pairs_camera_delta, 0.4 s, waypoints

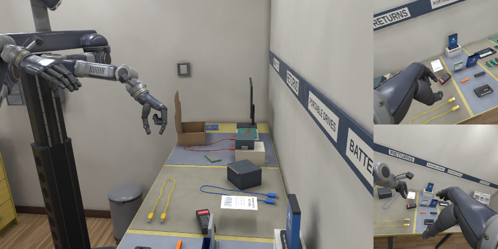R -376 -109 934, 48 79 38, 78 -19 -60, 96, tips 15 -12 123, 21 106 124, 4 106 125, -13 107 122, -28 104 102. L -111 22 1045, -1 100 -9, -99 1 16, 16, tips 15 -25 124, 15 -69 125, 6 -43 74, -10 -40 66, -22 -39 60. Base. Camera 656, -6 -95 -30

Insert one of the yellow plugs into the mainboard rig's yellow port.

R: position x=+0 y=+0 z=+0 rotation rx=+0.0 ry=+0.0 rz=+0.0 | L: position x=-1 y=+11 z=-26 rotation rx=-1.4 ry=-0.2 rz=-0.1 grip=-1 thumb thumb_x=+0 thumb_y=+0 thumb_z=+1 index index_x=+0 index_y=+0 index_z=+0 middle middle_x=+0 middle_y=+0 middle_z=-1 ring ring_x=+0 ring_y=+0 ring_z=+0 little little_x=+0 little_y=+0 little_z=+0 | base forward=+0 left=+0 turn_left=+0.0
